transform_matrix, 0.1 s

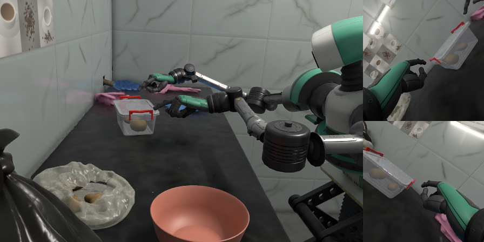R 690 -480 76, 55 25 -80, 73 33 60, 0, tips 33 78 94, 36 109 121, 5 40 64, -10 37 59, -22 38 55. L 620 -128 79, 63 6 -77, -76 25 -60, 0, tips 32 -78 94, 42 -113 119, 5 -41 64, -10 -38 59, -22 -38 54. Camera 693 871 412, -11 -95 -31, -99 9 6
right matrix: -0.415 0.727 0.547 0.690 0.910 0.330 0.252 -0.480 0.003 0.603 -0.798 0.076; gripper: 0.000; thumb: 0.033 0.078 0.094; index: 0.036 0.109 0.121; middle: 0.005 0.040 0.064; ring: -0.010 0.037 0.059; little: -0.022 0.038 0.055
left matrix: -0.158 -0.761 0.629 0.620 -0.965 0.253 0.064 -0.128 -0.208 -0.597 -0.775 0.079; gripper: 0.000; thumb: 0.032 -0.078 0.094; index: 0.042 -0.113 0.119; middle: 0.005 -0.041 0.064; ring: -0.010 -0.038 0.059; little: -0.022 -0.038 0.054

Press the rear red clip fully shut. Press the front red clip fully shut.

right matrix: -0.417 0.727 0.546 0.670 0.909 0.332 0.252 -0.499 0.002 0.601 -0.799 0.102; index: 0.030 0.110 0.121; ring: -0.010 0.038 0.059
left matrix: -0.157 -0.763 0.627 0.594 -0.964 0.255 0.069 -0.119 -0.212 -0.594 -0.776 0.105; index: 0.031 -0.110 0.121; middle: 0.005 -0.041 0.063; ring: -0.009 -0.038 0.059
